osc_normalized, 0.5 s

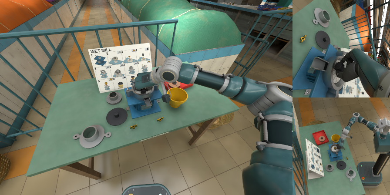R 550 -15 176, 50 -1 -87, 3 100 0, 12, tips 15 27 124, 16 65 125, 6 44 63, -10 41 57, -21 40 51. Base. Head -3 47. Camera 133 -8 570, 67 -4 -74, -6 -100 0

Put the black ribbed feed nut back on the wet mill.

[0.008, -0.043, 0.165, 0.033, 0.041, -0.055, 1.00, 0.000, 0.000, 0.000, 0.000, 0.000, 0.000, 0.000, 0.000, 0.000, 0.000, 0.000, 0.000, -0.002, 0.006, 0.001, 0.000, 0.000, 0.000, 0.000, 0.000]
